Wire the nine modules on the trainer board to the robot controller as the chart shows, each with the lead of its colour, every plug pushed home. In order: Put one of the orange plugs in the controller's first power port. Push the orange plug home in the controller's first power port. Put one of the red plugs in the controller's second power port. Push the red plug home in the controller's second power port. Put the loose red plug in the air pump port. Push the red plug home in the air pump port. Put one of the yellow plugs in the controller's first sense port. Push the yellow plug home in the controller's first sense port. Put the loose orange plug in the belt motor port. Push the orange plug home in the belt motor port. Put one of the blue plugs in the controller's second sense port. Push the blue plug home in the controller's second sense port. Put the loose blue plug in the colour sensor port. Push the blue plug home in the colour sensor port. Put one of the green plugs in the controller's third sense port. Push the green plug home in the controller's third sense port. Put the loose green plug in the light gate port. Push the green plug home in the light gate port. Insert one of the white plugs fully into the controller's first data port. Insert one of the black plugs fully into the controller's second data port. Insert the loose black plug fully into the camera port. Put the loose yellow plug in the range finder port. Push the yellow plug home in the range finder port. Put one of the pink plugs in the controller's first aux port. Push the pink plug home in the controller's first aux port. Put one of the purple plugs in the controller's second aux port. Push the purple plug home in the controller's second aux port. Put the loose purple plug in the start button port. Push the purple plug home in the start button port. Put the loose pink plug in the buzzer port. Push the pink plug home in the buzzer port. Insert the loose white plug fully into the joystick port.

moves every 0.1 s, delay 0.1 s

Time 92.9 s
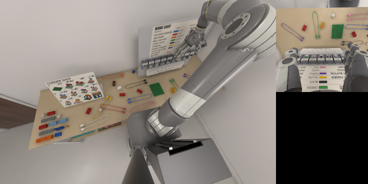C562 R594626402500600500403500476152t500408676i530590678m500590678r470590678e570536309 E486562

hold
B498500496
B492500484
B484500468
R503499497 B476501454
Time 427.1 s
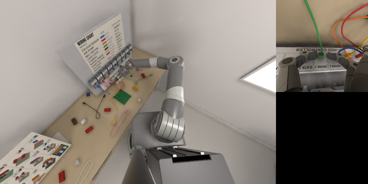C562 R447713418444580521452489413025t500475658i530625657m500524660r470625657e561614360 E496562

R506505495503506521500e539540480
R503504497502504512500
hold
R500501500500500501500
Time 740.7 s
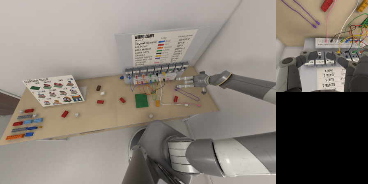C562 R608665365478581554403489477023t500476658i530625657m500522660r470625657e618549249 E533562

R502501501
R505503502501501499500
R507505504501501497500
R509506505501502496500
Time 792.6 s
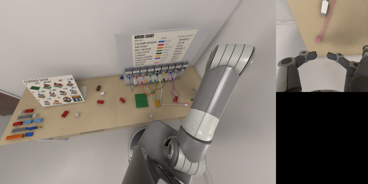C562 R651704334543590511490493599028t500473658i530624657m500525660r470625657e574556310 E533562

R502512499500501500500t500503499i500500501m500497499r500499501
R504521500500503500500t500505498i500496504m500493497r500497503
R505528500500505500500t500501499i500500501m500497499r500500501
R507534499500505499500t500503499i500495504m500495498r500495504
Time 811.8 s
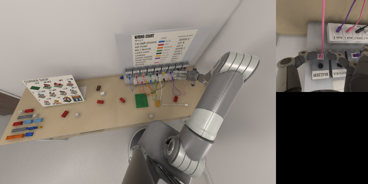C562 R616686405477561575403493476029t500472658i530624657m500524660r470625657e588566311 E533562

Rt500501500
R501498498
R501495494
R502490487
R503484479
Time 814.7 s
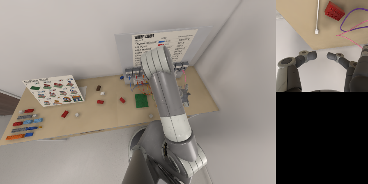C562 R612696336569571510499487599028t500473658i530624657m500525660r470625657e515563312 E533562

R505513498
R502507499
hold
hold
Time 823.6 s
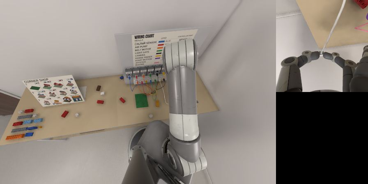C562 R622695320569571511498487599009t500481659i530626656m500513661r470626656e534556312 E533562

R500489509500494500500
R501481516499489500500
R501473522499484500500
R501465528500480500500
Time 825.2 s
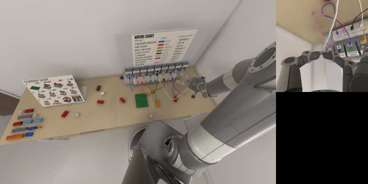C562 R614663362517571568406492532009t500481659i530626656m500513661r470626656e567529276 E533562

R487511531500472501500
R486520535500472501500
R485528538500474501500
R485531537500479500500
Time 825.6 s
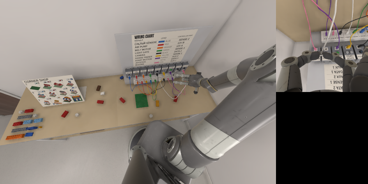C562 R607669376489572569401493492009t500481659i530626656m500513661r470626656e579536283 E533562

R488530533501484500500
R491525528501490501500
R494521524500496501500
R496516520500499500500
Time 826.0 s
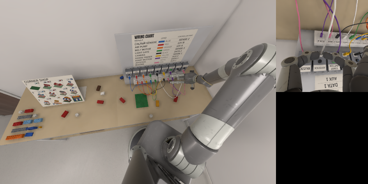C562 R602681389474572565405492471009t500481659i530626656m500513661r470626656e587550297 E533562

R497512516
R498509511
R499506507
hold
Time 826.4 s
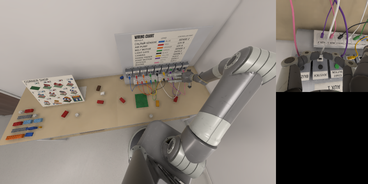C562 R601686396474572565405492470009t500481659i530626656m500513661r470626656e588556302 E533562

R500500501
hold
hold
R498496502501500501500
R497492504503500502500
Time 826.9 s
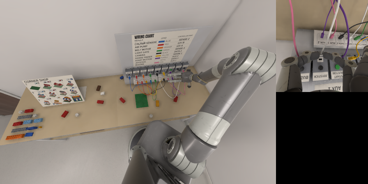C562 R601687396474572565405493471009t500481659i530626656m500513661r470626656e589557303 E533562

R497492505502501502500
R498494505501502501500
R498496505
R499498503
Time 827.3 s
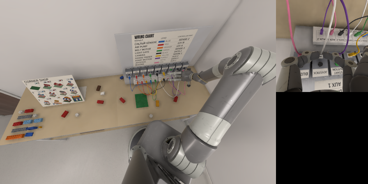C562 R600684399474569567404491472009t500481659i530626656m500513661r470626656e588556302 E533562

R500500502
hold
hold
hold
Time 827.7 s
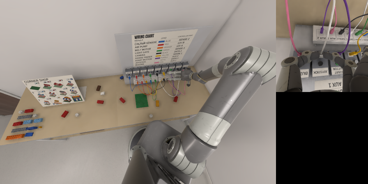C562 R600683400474569567404491472009t500481659i530626656m500513661r470626656e588556303 E533562

R500499500499500501500
R500499501499500502500
hold
R499500501500500501500
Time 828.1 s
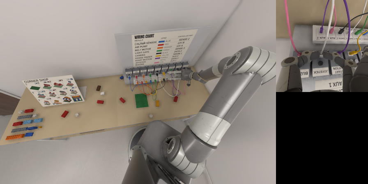C562 R600683400473569567405490472009t500481659i530626656m500513661r470626656e588556303 E533562

hold
R500500501
R501500501
R501499501
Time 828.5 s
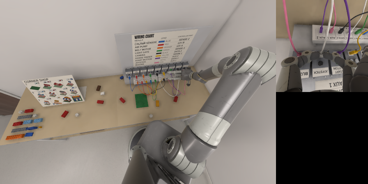C562 R600683400473569567405489472009t500481659i530626656m500513661r470626656e589556303 E533562

R500500501500500499500
R499500501500500498500
R498500501500500500500
R498500501500500503500
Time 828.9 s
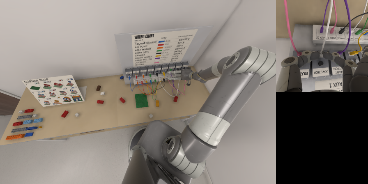C562 R600683401473569567404490472009t500481659i530626656m500513661r470626656e588556303 E533562

hold
R500500502500500500500
hold
R499500503500500501500
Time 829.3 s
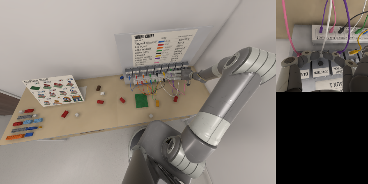C562 R599683401472569567405488473009t500481658i530626656m500513661r470626656e589557303 E533562

R499501503500499500500
R499500503500499498500
hold
hold
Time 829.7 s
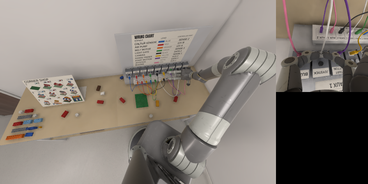C562 R599683401473569567405489472009t500481658i530626656m500513661r470626656e588557304 E533562

hold
R498499503499500501500
R498499503497500502500
R498499504498500500500
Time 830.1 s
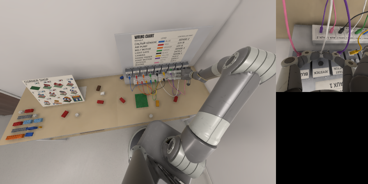C562 R599683401472570566405488472009t500481658i530626656m500513661r470626656e588557304 E533562

R498500504500500497500
R498500504500500499500
hold
R499501505500499501500
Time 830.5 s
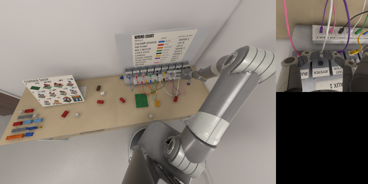C562 R599683402473571565404488473009t500481658i530626656m500513661r470626656e587556304 E533562

R498501505
R498501504500500499500
hold
hold
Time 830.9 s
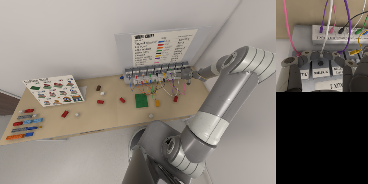C562 R599683402473571565404489473009t500481658i530626656m500513661r470626656e587556304 E533562

hold
R499500505500499501500
R499500505500499502500
R498501506500500500500
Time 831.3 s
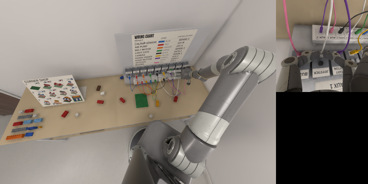C562 R599683402472571565405488472009t500481658i530626656m500513661r470626656e587557304 E533562

R498501506501500498500
R498500506501500499500
R499501507500500502500
R499501507500500501500
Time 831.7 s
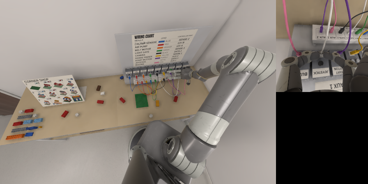C562 R599683402473571565405489472009t500481658i530626656m500514661r470626656e587557305 E533562

R498500507
R498500507500500499500
hold
hold
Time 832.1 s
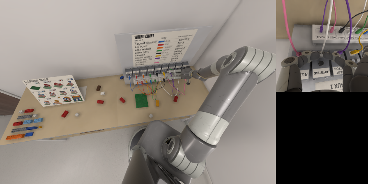C562 R599683403473571565405488472009t500481658i530626656m500514661r470626656e587557305 E533562

hold
R499502502t500507497m500488494
R500503501t500502499m500496498
Rt500499500m500501500
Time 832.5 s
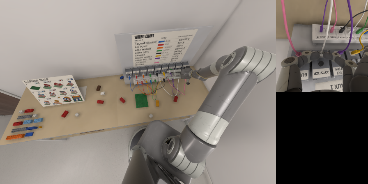C562 R599683403473571565405489472009t500481658i530626656m500514661r470626656e587557305 E533562

R500502501t500498500m500502500
R501502500t500496500m500504500
Rt500495500m500505500
R502500498502500500500t500492500m500510500
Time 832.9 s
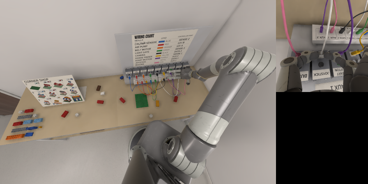C562 R599684403473571565405489472014t500479658i530626656m500516661r470626656e587558305 E533562

R502500496504501500500t500496500i500499501m500508499r500499501
R501501493506502500500m500505499
R499503492508503500500
R499505492507503499500
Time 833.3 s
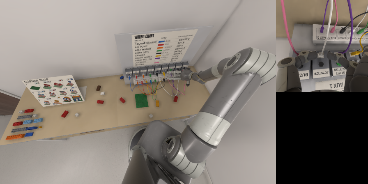C562 R600684401474566570404491474027t500474658i530625656m500524660r470625656e590557303 E533562

R499506494506502499500
R500504496
hold
hold
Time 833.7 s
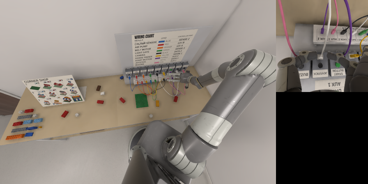C562 R600686399477562575403493476028t500474658i530625657m500525660r470625657e593558302 E533562

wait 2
Rt500506500m500496500
Rt500507500m500490500
Rm500494500
Rm500495500
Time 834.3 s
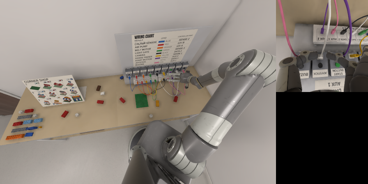C562 R599686399477562575403493475020t500477658i530625657m500521660r470625657e593558302 E533562

Rt500502500m500496500
Rt500503500m500497500
Rt500500499m500499500
Rt500503498i500497502m500494497r500498501
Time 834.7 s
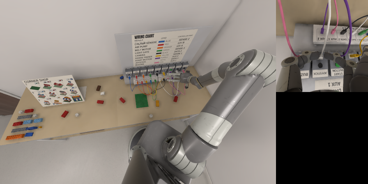C562 R599686399477562575403493475010t500481658i530625657m500515660r470625657e593558302 E533562

Rt500502500i500500501m500499500r500499500
R500500501t500502499i500499501m500496498r500499501
R499500501t500501501i500502499m500502502r500502499
R499500502m500502501
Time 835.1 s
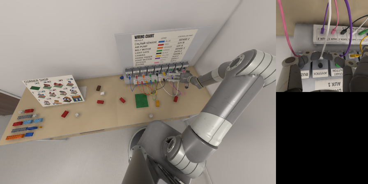C562 R599686399477562575403493475005t500483657i530624658m500511659r470624657e593558302 E533562

R499500504
R499500506
R499500506
R499499506
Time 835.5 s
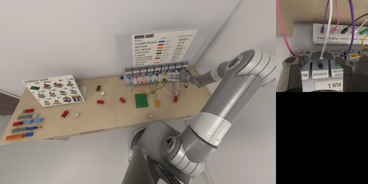C562 R599686401476562575403493475007t500483658i530625657m500514660r470624658e592559303 E533562

R499499507
R498499510
R496499512
R495499511
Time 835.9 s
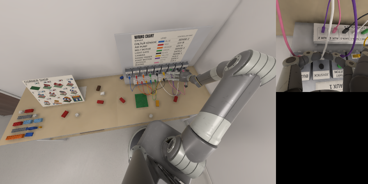C562 R599687403477562575403493476005t500486655i530625657m500514659r470624658e592560304 E533562

Rt500497504
R495498506t500498503m500498500
R496498502t500500501i500497503m500495498r500497502
R496498502t500503500i500492507m500492496r500493506
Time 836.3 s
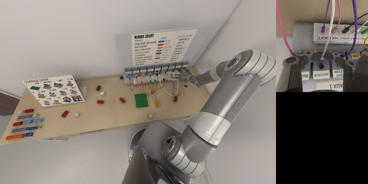C562 R599686402477562575403493476004t500486655i530625657m500513659r470624658e592560304 E533562

Rt500502500i500492507m500494497r500491507
R498499503i500491507m500497499r500493506
Rt500501501i500492506m500498500
Rt500500501i500495503m500499500
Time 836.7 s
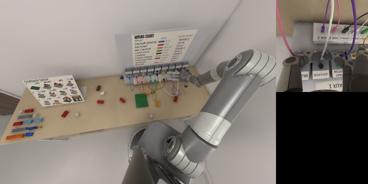C562 R599686402477562575403493476002t500486655i530615666m500511659r470611668e592559304 E533562

Rt500496502i500501499m500504500r500504497
R498499503t500488502i500509493m500513501r500510492
Rt500482504i500513490m500518501r500510492
Rt500482503m500515501r500510492
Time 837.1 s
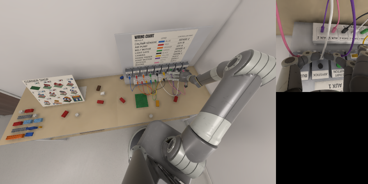C562 R599686402477562575403493476014t500482655i530617663m500519660r470617664e592559304 E533562

Rt500483503
R500501502500500500500t500492501
Rt500497500
hold
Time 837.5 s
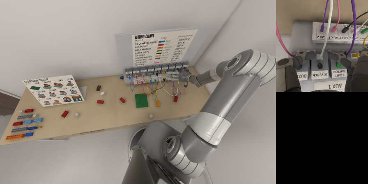C562 R598686403477561575403493476041t500466658i530624658m500530660r470624657e592559304 E533562

hold
hold
R502498498t500499501
R502496495t500500501
R503491488
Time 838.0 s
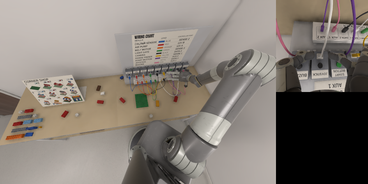C562 R599685402477561576403493476041t500466658i530624657m500530660r470624657e592559303 E533562

R503486480
R504478472t500501500
R505471465
R509465461499501499500
